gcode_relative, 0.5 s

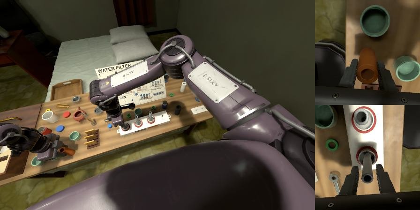R 432 93 892, 0 0 -100, -100 -1 0, 30. L 386 424 848, 0 -1 -100, 100 0 0, 33. Base. Camera 122 -18 1481, 51 -17 -84, -31 -95 0

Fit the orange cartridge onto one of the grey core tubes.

T1 G91 G1 X1.5 Y-6.5 Z16.5
T2 G91 G1 X-0.2 Y-0.6 Z15.9 A0.4 B0.0 C0.0 S27.4
